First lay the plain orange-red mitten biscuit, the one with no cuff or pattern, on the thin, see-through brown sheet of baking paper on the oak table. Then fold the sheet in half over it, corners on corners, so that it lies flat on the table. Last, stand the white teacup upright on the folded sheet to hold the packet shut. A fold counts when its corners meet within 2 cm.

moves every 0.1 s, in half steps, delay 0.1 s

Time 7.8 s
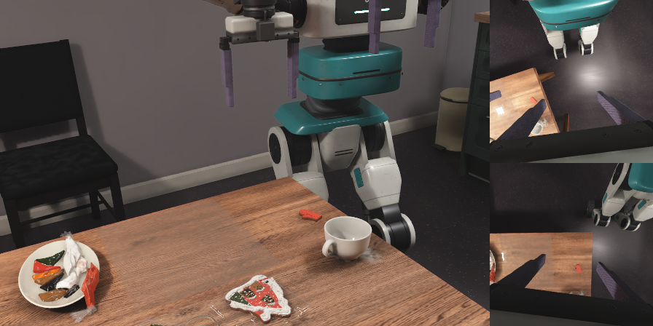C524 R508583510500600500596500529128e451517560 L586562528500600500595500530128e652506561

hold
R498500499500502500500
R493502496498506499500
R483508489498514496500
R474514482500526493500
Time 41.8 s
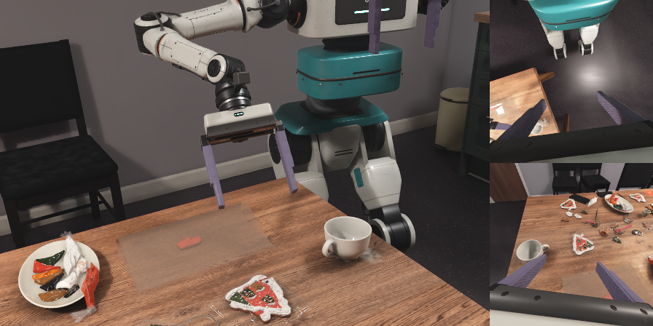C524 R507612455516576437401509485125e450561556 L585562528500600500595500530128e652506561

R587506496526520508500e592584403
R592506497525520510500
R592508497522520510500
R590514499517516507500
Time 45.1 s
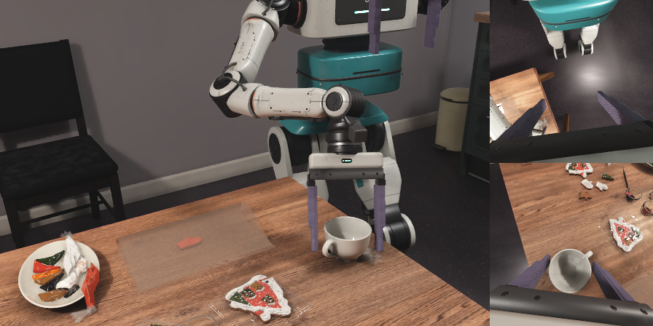C524 R542635445497590457400500508104e492583528 L585562528500600500595500530128e652506561

hold
R500500500500500500492
hold
R500500500500500500492
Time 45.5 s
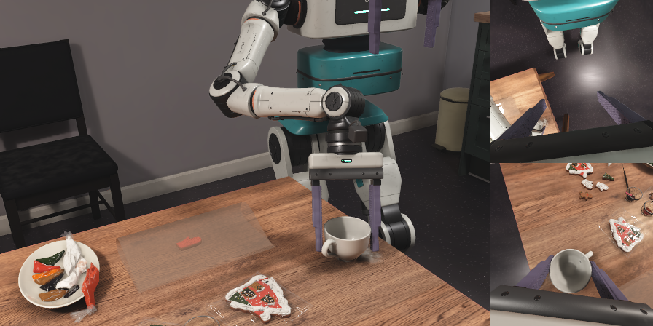C524 R542635445497590457400500508088e492583528 L585562528500600500595500530128e652506561

hold
R500500500500500500492
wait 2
R500480500
R496456499
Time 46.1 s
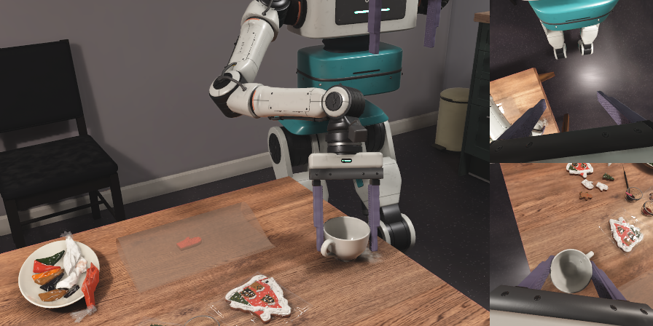C524 R542635445497590457400500508084e492582527 L585562528500600500595500530128e652506561

R478430500500502500500
R456422504500504500500
R431440506500504500500
R409466506500504500500
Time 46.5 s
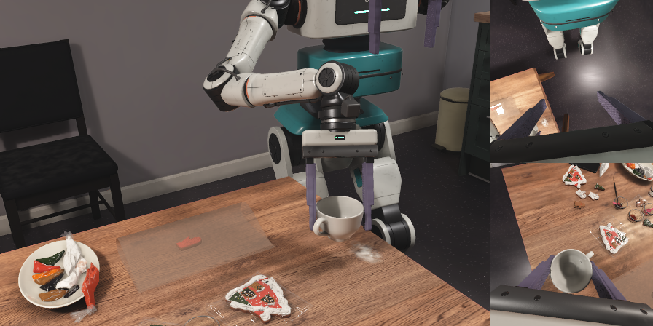C524 R535620445496590456400500509084e485576528 L586562528500600500595500530128e652506561

R399486506500506500500
R396496507502508501500
R395500506502508501500
R393500507500506500500
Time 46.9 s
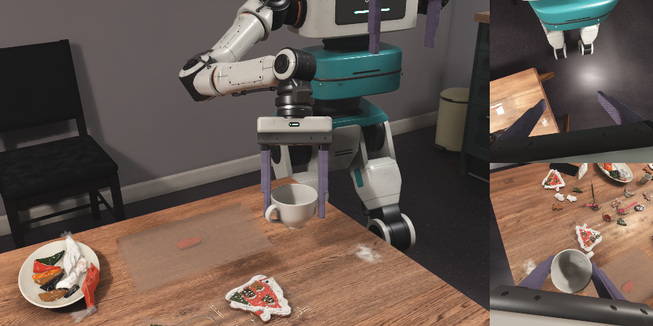C524 R512617446494590457401500514084e471573535 L586562528500600500595500530128e652506561

R393498507500506500500
R396498507499506502500
R399502506499506502500
R406508506500506500500
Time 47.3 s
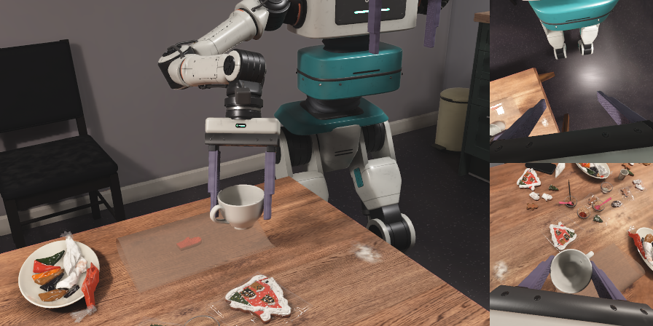C524 R488617448492590457402500519084e459567544 L585562528500600500595500530128e652506561

R432524504500506500500
R459540504
R482552502
R496552499
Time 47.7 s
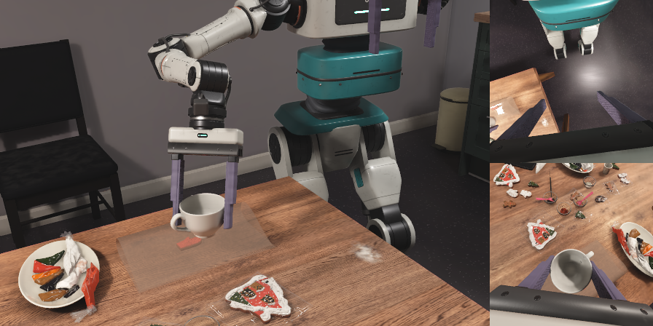C524 R475624449491590457402500522084e456566548 L585562528500600500595500530128e652506561

R501542498
R501528498
R501520498
R501518498
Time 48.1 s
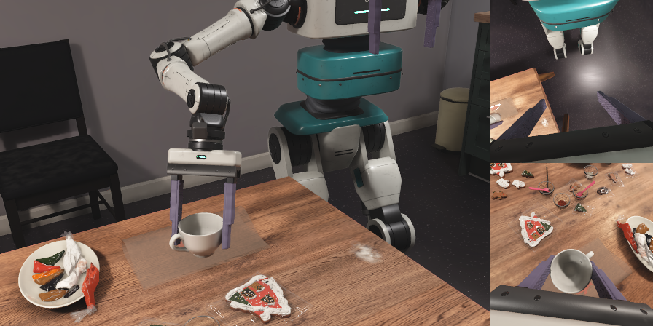C524 R475632448491590457402500522084e457569548 L585562528500600500595500530128e652506561

R501510498
hold
hold
hold
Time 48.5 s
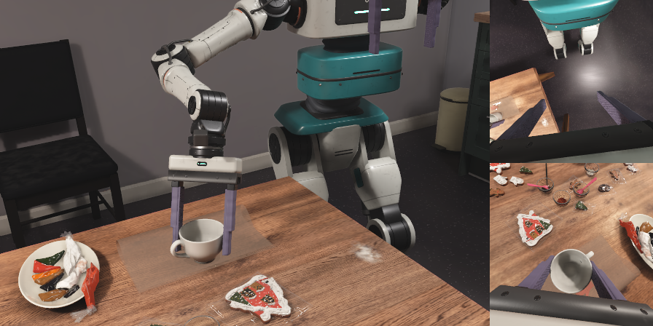C524 R475635448491590457402500522084e458570548 L585562528500600500595500530128e652506561

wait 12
R500500500500500500536
hold
hold
hold
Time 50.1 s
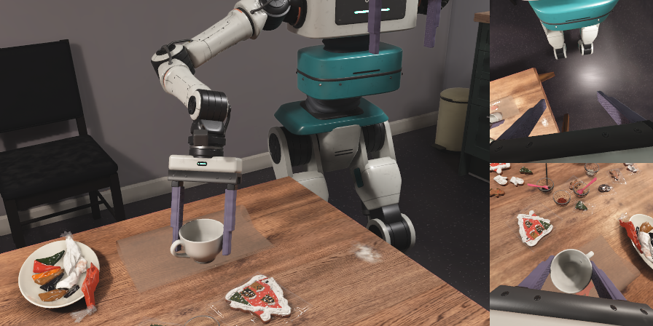C524 R475635448491590457402500522084e458570548 L585562528500600500595500530128e652506561

hold
hold
hold
hold
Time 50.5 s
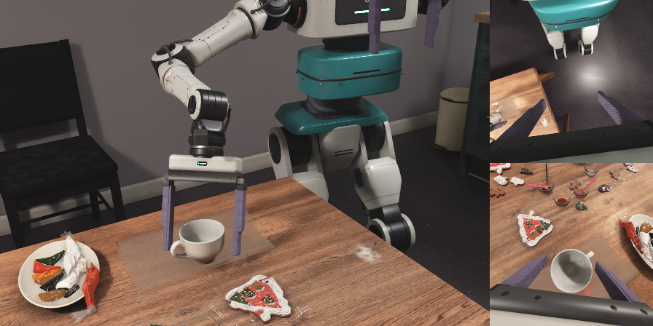C524 R475635448491590457402500522120e458570548 L585562528500600500595500530128e652506561

R502498501
R503486507
R503470514
R505448525
R508430534
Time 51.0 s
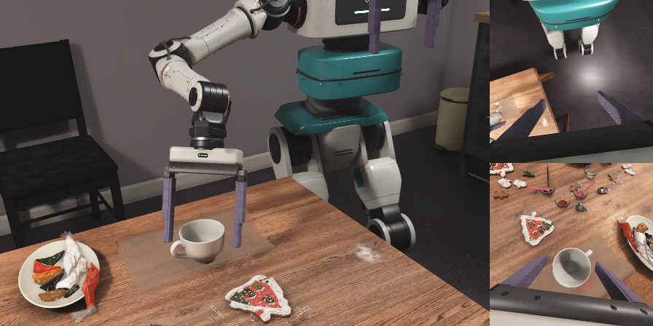C524 R476628451491590457402500522120e455566550 L585562528500600500595500530128e652506561

R515422539
R523420537
R527424535
R531428533
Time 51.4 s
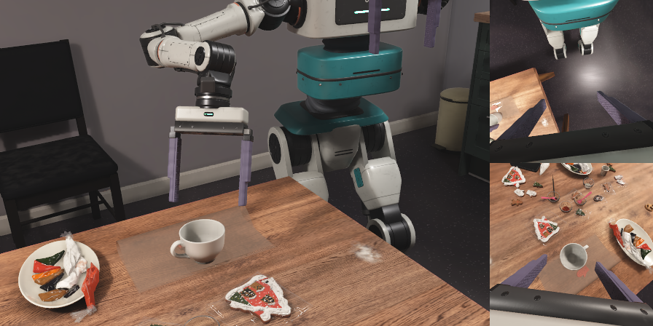C524 R480610460490590457402500522120e450557554 L586562528500600500595500530128e652506561

R526444525
R518464517
R509482508
hold
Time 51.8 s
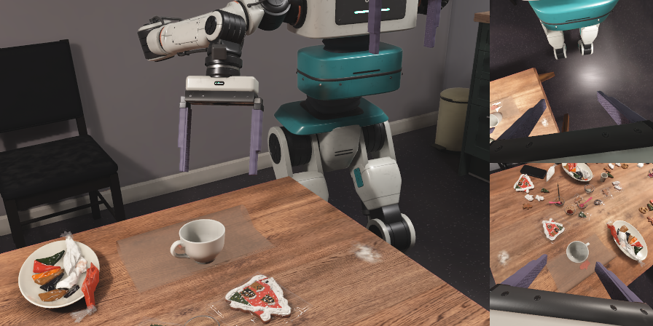C524 R485601464490590457402500522120e450556554 L585562528500600500595500530128e652506561

hold
hold
hold
hold
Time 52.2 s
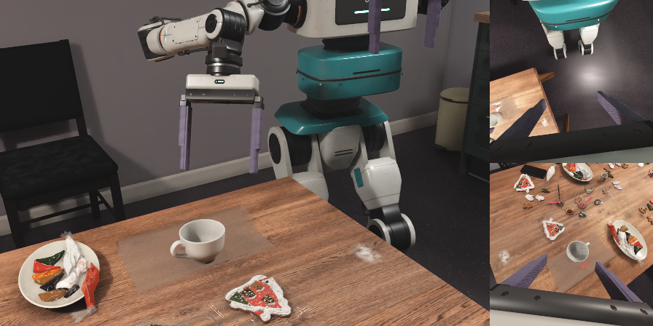C524 R485601464491590457402500522120e450556554 L585562528500600500595500530128e652506561

hold
hold
hold
hold
